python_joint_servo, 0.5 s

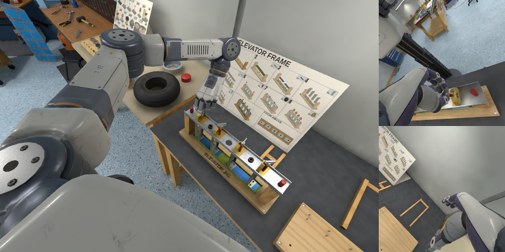R joints 114 89 -64 107 -86 103 -161, 392 -470 556, 0 0 -100, 100 0 0, 96, tips 15 -12 123, 21 106 124, 4 106 125, -13 107 122, -28 104 102. L joints 87 36 -98 71 114 -109 -140, 521 250 229, 0 0 -100, 100 5 0, 13, tips 17 -34 123, 24 -64 125, 6 -60 124, -10 -40 59, -22 -40 53. Torso joints 854. Base. Camera 113 41 698, 51 34 -79, 56 -83 0
right.servo_j([1.988, 1.549, -1.109, 1.865, -1.507, 1.795, -2.818])
right.gripper.move(0.096)
right.move_thumb(0.015, -0.012, 0.123)
right.move_index(0.021, 0.106, 0.124)
right.move_middle(0.004, 0.106, 0.125)
right.move_ring(-0.013, 0.107, 0.122)
right.move_little(-0.028, 0.104, 0.102)
left.servo_j([1.522, 0.622, -1.709, 1.238, 1.994, -1.911, -2.439])
left.gripper.move(0.013)
left.move_thumb(0.017, -0.034, 0.123)
left.move_index(0.024, -0.064, 0.125)
left.move_middle(0.006, -0.060, 0.124)
left.move_ring(-0.010, -0.040, 0.059)
left.move_little(-0.022, -0.040, 0.053)
torso.move(0.854)
base.move(0.000, 0.000, 0.000)

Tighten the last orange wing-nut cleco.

right.servo_j([1.986, 1.553, -1.111, 1.876, -1.506, 1.791, -2.812])
left.servo_j([1.513, 0.678, -1.675, 1.247, 2.067, -1.844, -2.242])
left.gripper.move(0.022)
left.move_thumb(0.015, -0.027, 0.124)
left.move_index(0.024, -0.065, 0.126)
left.move_middle(0.006, -0.065, 0.125)
left.move_ring(-0.010, -0.040, 0.065)
left.move_little(-0.021, -0.039, 0.059)
torso.move(0.856)
